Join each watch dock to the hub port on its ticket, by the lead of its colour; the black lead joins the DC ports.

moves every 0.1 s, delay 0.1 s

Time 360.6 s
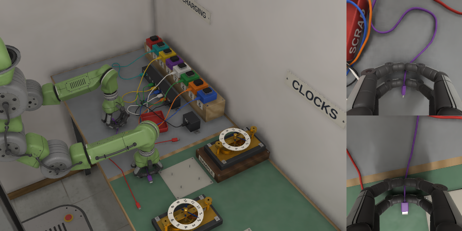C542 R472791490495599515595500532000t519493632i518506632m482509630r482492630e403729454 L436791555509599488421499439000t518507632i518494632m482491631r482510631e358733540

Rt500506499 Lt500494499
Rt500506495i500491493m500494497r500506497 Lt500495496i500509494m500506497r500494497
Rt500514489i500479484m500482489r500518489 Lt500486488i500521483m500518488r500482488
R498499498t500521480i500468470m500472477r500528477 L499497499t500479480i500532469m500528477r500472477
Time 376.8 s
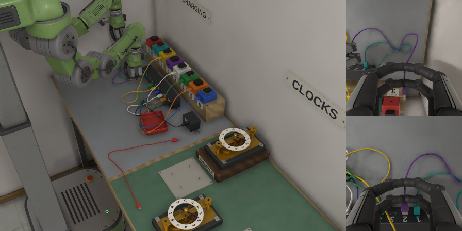C542 R448782626487599491451501587000t518496631i518505632m482507629r482493629e426713561 L430754672500600500451500587000t519504631i518496631m482493630r482508630e378711619

R501504499
hold
hold
hold
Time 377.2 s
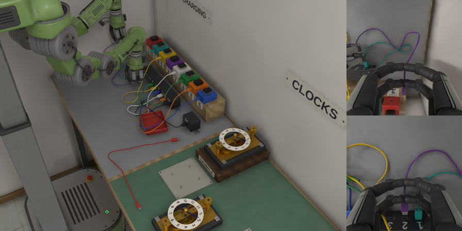C542 R449785627487599492451500587000t518496631i518505632m482507629r482493629e426714561 L430754672500600500451500587000t519504631i518496631m482493630r482508630e378711619

hold
R504499500501500500500
R507498502
R506499502501499500500
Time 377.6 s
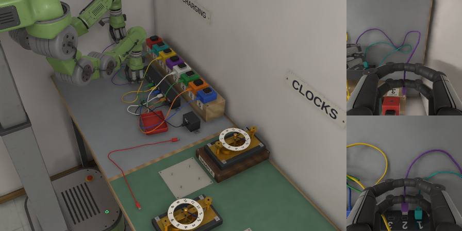C542 R450785627487599493451500587000t518496631i518505632m482507629r482493629e427713561 L430754672500600500451500587000t519504631i518496631m482493630r482508630e378711619

R504501501
R503503500
R503502500
R502502500
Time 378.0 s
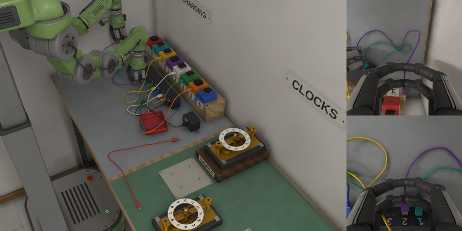C542 R452785628487599493451499587000t518496631i518505632m482507629r482493629e428713562 L430754672500600500451500587000t519504631i518496631m482493630r482508630e378711619

R501501500
R502500500
R503499501
R505498502
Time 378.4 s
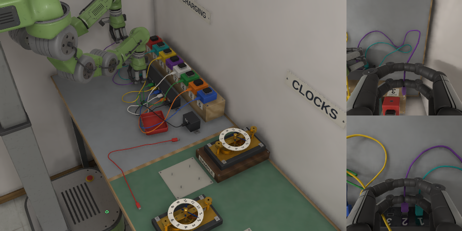C542 R453786628487599494451499587000t518496631i518505632m482507629r482493629e429712563 L430754672500600500451500587000t519504631i518496631m482493630r482508630e378711619

R506497502
R508496503
R508496504r500531470
R509496504
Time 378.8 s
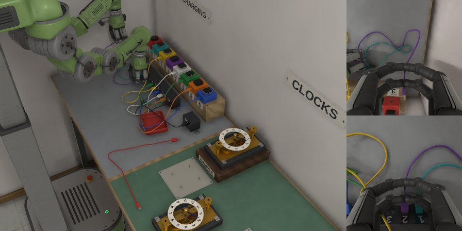C542 R454785629487599493451499587000t518496631i518505632m482507629r482493629e430711565 L430754672500600500451500587000t519504631i518496631m482493630r482508630e378711619

R508497503
hold
R506496503
hold
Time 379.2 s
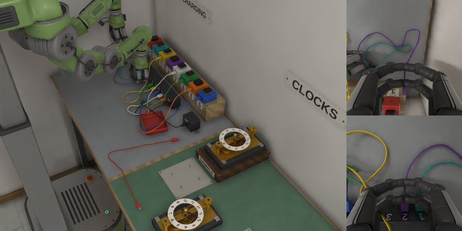C542 R455785629486599493451499587000t518496631i518505632m482507629r482493629e431710565 L430754672500600500451500587000t519504631i518496631m482493630r482508630e378711619

hold
hold
R503498501t500521480i500468468m500471474r500529474
R500499499t500508490i500483484m500485488r500515488
R499499499500500500500t500491499i500505497m500504499r500496499
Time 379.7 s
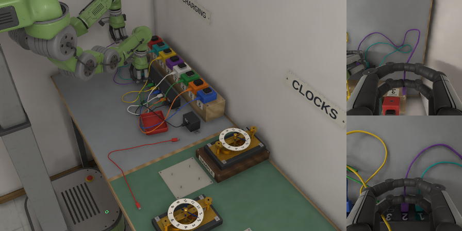C542 R455786629487599493451499587000t518496631i518505631m482507629r482493629e430711565 L430754672500600500451500587000t519504631i518496631m482493630r482508630e378711619

R499497498t500485501i500515499m500511501r500488501
R496490497m500513502r500486502e498497497 Le500501500
R493480494t500492501m500511502r500488502 L499498497500501499500
R492466493501499500500m500504501r500495501 L498498490502506496500
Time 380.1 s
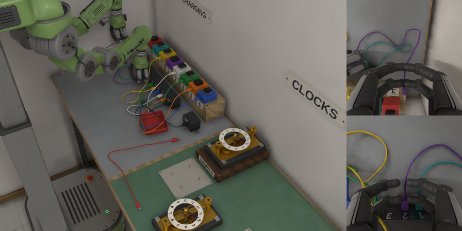C542 R454783629487599493451499587019t518482631i518516630m482517630r482483630e429710563 L431754672500600500451500587000t519504631i518496631m482493630r482508630e378711619

R492455492502496499500r500499500 L497498482504513493500
R493447485506486496500r500501500 L497497472505520488500
R494445477511475493500 L497496463505527483500
R495447471517465492500 L497495455504533479500
